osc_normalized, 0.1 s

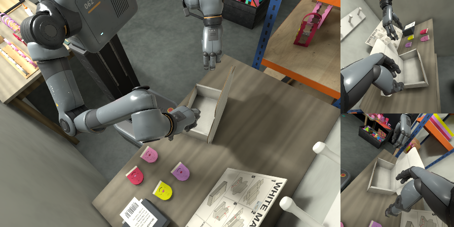R 527 -191 216, -1 0 -100, 24 97 0, 88, tips 17 -6 123, 28 99 125, 6 99 125, -13 40 66. L 471 88 220, 0 0 -100, -54 84 0, 25, tips 17 -26 123, 26 -69 124, 6 -67 124, -13 -40 67. Base. Camera 741 -409 869, -37 32 -87, 82 55 -15

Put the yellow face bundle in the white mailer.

[0.004, -0.066, -0.036, -0.006, -0.001, -0.108, -0.86, 0.000, 0.000, 0.000, 0.000, 0.000, 0.000, 0.000, 0.000, 0.000, 0.000, 0.000, 0.000, -0.019, 0.022, -0.030, 0.000, 0.001, 0.108, 0.48, 0.000, 0.000, 0.000, 0.000, 0.000, 0.000, 0.000, 0.000, 0.000, 0.001, 0.000, 0.006, 0.000, 0.000, 0.000]
